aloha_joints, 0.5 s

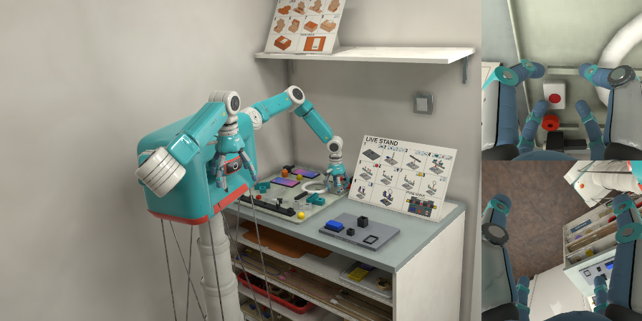R joints 92 66 -44 127 124 -108 1, 285 -209 453, 0 0 -100, 0 100 0, 126, tips 0 -73 123, 72 0 123, 0 72 123, -72 0 123. L joints 29 96 -83 84 -70 36 -161, 242 666 33, 0 1 -100, -84 -55 0, 55, tips 0 34 123, 34 0 123, 0 -34 124, -33 0 123. Torso joints 565. Base. Camera 1040 -1264 961, -53 78 -34, 84 53 -11
[0.499, 1.680, -1.455, 1.470, -1.214, 0.632, -2.818, 0.43, 0.000, 0.034, 0.123, 0.034, 0.000, 0.123, 0.000, -0.034, 0.124, -0.033, 0.000, 0.123, 1.598, 1.145, -0.762, 2.225, 2.166, -1.883, 0.010, 1.00, 0.000, -0.073, 0.123, 0.072, 0.000, 0.123, 0.000, 0.072, 0.123, -0.072, 0.000, 0.123, 0.565, 0.000, 0.000, 0.000]

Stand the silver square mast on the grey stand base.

[0.506, 1.656, -1.426, 1.375, -1.151, 0.693, -2.904, 0.43, 0.000, 0.034, 0.123, 0.034, 0.000, 0.123, 0.000, -0.034, 0.124, -0.034, 0.000, 0.123, 1.599, 1.145, -0.762, 2.224, 2.166, -1.883, 0.010, 1.00, 0.000, -0.073, 0.123, 0.072, 0.000, 0.123, 0.000, 0.072, 0.123, -0.072, 0.000, 0.123, 0.565, 0.000, 0.000, 0.000]
